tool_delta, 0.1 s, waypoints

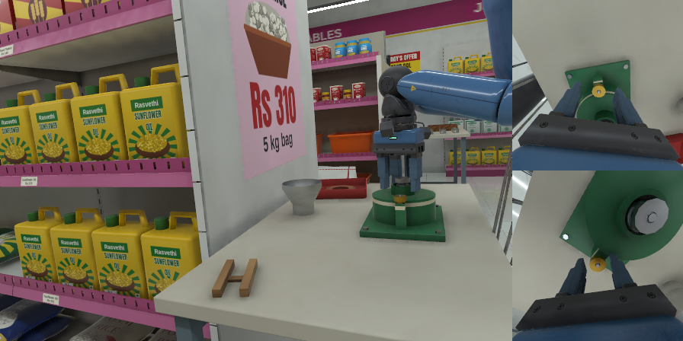R 392 205 975, 0 100 0, -92 0 -38, 44. L 310 177 798, 0 100 0, -69 0 72, 60. Base. Camera 1140, -1 14 99, 100 9 0

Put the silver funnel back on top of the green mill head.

R486511464496497481500 L533483483500501465500 B501501500
